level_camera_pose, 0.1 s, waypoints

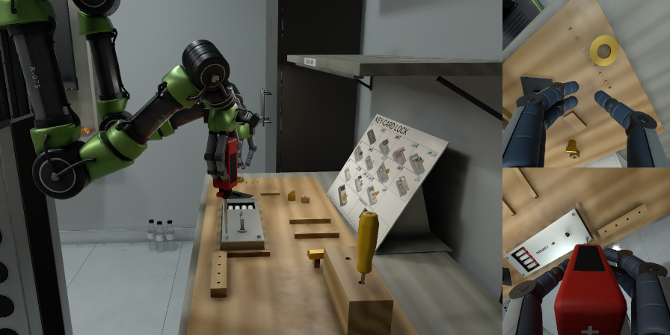R -55 253 884, 1 100 0, -38 1 -93, 36, tips 0 -24 144, 12 30 146, -12 27 147. L -25 369 1374, 0 100 1, 61 0 79, 21, tips 0 20 145, 12 -19 146, -12 -19 146. Base. Camera 465, 0 27 96, 100 0 0
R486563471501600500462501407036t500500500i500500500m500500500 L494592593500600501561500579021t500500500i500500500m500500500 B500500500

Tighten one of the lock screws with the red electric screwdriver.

R486563471501600500462501407022t500534484i500469489m500467487
